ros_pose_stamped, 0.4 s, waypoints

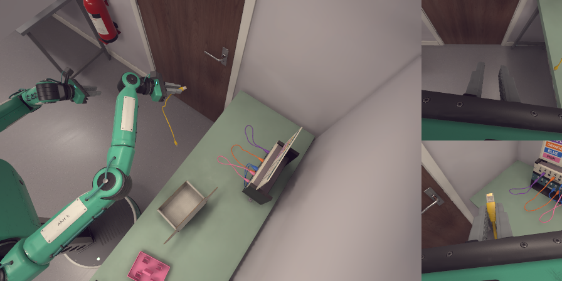R 854 74 519, 83 -25 -50, -29 -96 -1, 12. L 552 320 428, 70 13 -71, 18 -98 -1, 23. Base. Camera 628 -456 1396, 23 28 -93, 83 -55 4
right_pose: {position: {x: 0.8536, y: 0.0736, z: 0.5189}, orientation: {x: 0.857, y: -0.130, z: 0.494, w: 0.071}}
right_gripper: {position: 0.0124}
left_pose: {position: {x: 0.5521, y: 0.3204, z: 0.4276}, orientation: {x: -0.920, y: -0.082, z: -0.382, w: 0.037}}
left_gripper: {position: 0.0226}
base: {forward: 0.0000, left: 0.0000, turn_left: 0.000}

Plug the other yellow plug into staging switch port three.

right_pose: {position: {x: 0.8528, y: 0.0739, z: 0.5192}, orientation: {x: 0.857, y: -0.130, z: 0.494, w: 0.071}}
right_gripper: {position: 0.0004}
left_pose: {position: {x: 0.5514, y: 0.3207, z: 0.4278}, orientation: {x: -0.920, y: -0.082, z: -0.382, w: 0.038}}
base: {forward: 0.0024, left: 0.0012, turn_left: -0.002}
